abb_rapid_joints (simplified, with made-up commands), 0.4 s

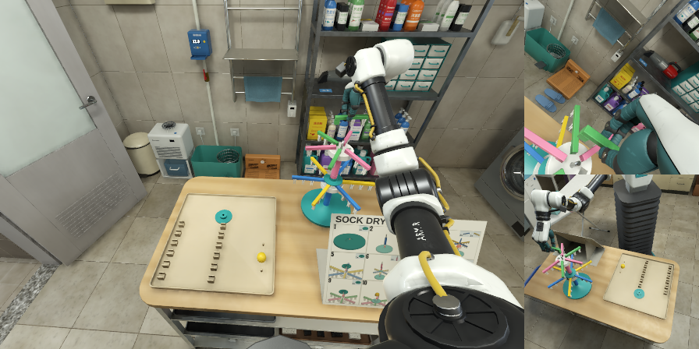R joints 49 51 76 33 -92 10, 505 -623 435, 0 0 -100, 89 -46 0, 6, tips 16 35 124, 23 57 126, 5 56 125, -10 43 56, -22 42 51. Torso joints 440. Base. Head -30 42. Camera 64 -55 790, 64 -37 -67, -50 -87 -1
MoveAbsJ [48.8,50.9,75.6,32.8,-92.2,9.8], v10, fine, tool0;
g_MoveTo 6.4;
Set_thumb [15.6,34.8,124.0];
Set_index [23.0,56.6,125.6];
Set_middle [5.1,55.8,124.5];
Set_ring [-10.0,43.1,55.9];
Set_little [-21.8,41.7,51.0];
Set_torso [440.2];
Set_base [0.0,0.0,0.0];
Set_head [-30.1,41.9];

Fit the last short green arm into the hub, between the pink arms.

MoveAbsJ [49.3,50.2,75.7,32.1,-92.6,9.9], v200, fine, tool0;
g_MoveTo 0.0;
Set_thumb [18.5,57.7,114.7];
Set_index [21.4,43.0,119.6];
Set_middle [5.3,45.2,118.7];
Set_ring [-10.3,42.5,56.1];
Set_little [-21.2,40.9,51.7];
Set_base [-6.0,-19.7,-3.7];
